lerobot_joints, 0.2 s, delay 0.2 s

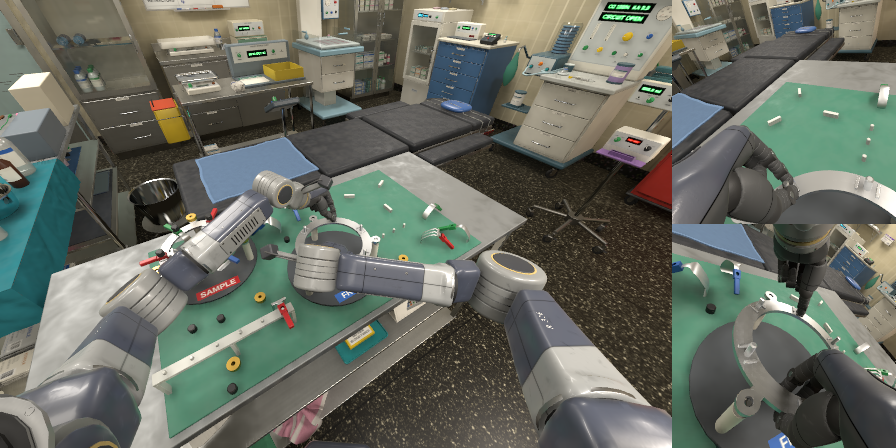R joints 4 70 -86 93 29 -96 97, 489 50 84, 7 5 -100, 97 -22 6, 0, tips 13 43 122, 23 53 124, 3 48 120, -10 43 56, -22 42 51. L joints 24 64 -63 68 55 -55 35, 667 46 118, 1 -44 -90, -99 10 -7, 0, tips 17 -40 124, 16 -55 126, 7 -45 63, -10 -43 56, -22 -42 51. Torso joints 588. Base. Camera 119 5 605, 73 4 -68, 6 -100 0
{"right_j1.pos": 4.2, "right_j2.pos": 69.8, "right_j3.pos": -86.2, "right_j4.pos": 92.7, "right_j5.pos": 29.1, "right_j6.pos": -96.5, "right_j7.pos": 96.7, "right_grip.pos": 0, "right_thumb_x.pos": 13.0, "right_thumb_y.pos": 42.7, "right_thumb_z.pos": 122.2, "right_index_x.pos": 23.1, "right_index_y.pos": 52.9, "right_index_z.pos": 123.8, "right_middle_x.pos": 2.8, "right_middle_y.pos": 47.8, "right_middle_z.pos": 120.0, "right_ring_x.pos": -9.9, "right_ring_y.pos": 42.9, "right_ring_z.pos": 55.6, "right_little_x.pos": -21.7, "right_little_y.pos": 41.8, "right_little_z.pos": 50.8, "left_j1.pos": 24.0, "left_j2.pos": 63.5, "left_j3.pos": -62.5, "left_j4.pos": 67.7, "left_j5.pos": 55.3, "left_j6.pos": -54.7, "left_j7.pos": 35.0, "left_grip.pos": 0, "left_thumb_x.pos": 16.6, "left_thumb_y.pos": -39.9, "left_thumb_z.pos": 123.5, "left_index_x.pos": 16.1, "left_index_y.pos": -55.3, "left_index_z.pos": 125.6, "left_middle_x.pos": 6.8, "left_middle_y.pos": -45.1, "left_middle_z.pos": 63.0, "left_ring_x.pos": -9.8, "left_ring_y.pos": -42.5, "left_ring_z.pos": 55.8, "left_little_x.pos": -22.1, "left_little_y.pos": -41.8, "left_little_z.pos": 50.8, "t1.pos": 588.3, "forward.pos": 0.0, "left.pos": 0.0, "turn_left.pos": 0.0}

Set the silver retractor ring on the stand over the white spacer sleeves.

{"right_j1.pos": 4.1, "right_j2.pos": 69.4, "right_j3.pos": -86.4, "right_j4.pos": 92.3, "right_j5.pos": 28.7, "right_j6.pos": -96.3, "right_j7.pos": 96.8, "right_grip.pos": 0, "right_thumb_x.pos": 12.4, "right_thumb_y.pos": 53.9, "right_thumb_z.pos": 118.4, "right_index_x.pos": 21.1, "right_index_y.pos": 44.5, "right_index_z.pos": 120.8, "right_middle_x.pos": 5.4, "right_middle_y.pos": 44.0, "right_middle_z.pos": 117.7, "right_ring_x.pos": -9.9, "right_ring_y.pos": 43.0, "right_ring_z.pos": 55.6, "right_little_x.pos": -21.4, "right_little_y.pos": 41.7, "right_little_z.pos": 50.9, "left_j1.pos": 24.1, "left_j2.pos": 63.2, "left_j3.pos": -62.5, "left_j4.pos": 67.6, "left_j5.pos": 55.4, "left_j6.pos": -54.6, "left_j7.pos": 34.5, "left_grip.pos": 0, "left_thumb_x.pos": 16.6, "left_thumb_y.pos": -57.9, "left_thumb_z.pos": 116.0, "left_index_x.pos": 20.1, "left_index_y.pos": -33.4, "left_index_z.pos": 115.6, "left_middle_x.pos": 6.8, "left_middle_y.pos": -45.1, "left_middle_z.pos": 62.9, "left_ring_x.pos": -9.9, "left_ring_y.pos": -41.9, "left_ring_z.pos": 56.4, "left_little_x.pos": -21.5, "left_little_y.pos": -41.0, "left_little_z.pos": 51.4, "t1.pos": 588.6, "forward.pos": 0.2, "left.pos": -0.2, "turn_left.pos": 0.0}
